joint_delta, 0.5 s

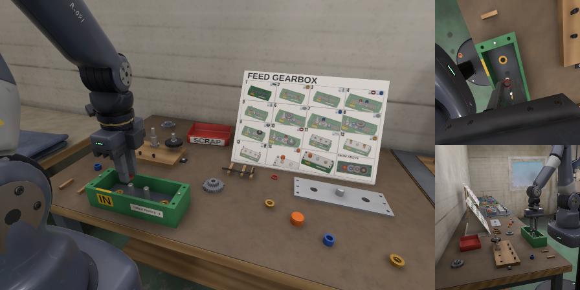R joints -7 17 125 0 39 97, 321 32 89, 0 0 -100, 100 1 0, 19. Torso joints 542. Base. Camera -19 -273 394, 85 24 -48, 28 -96 2

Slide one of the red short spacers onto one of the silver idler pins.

R500533507500460499482 B500500500
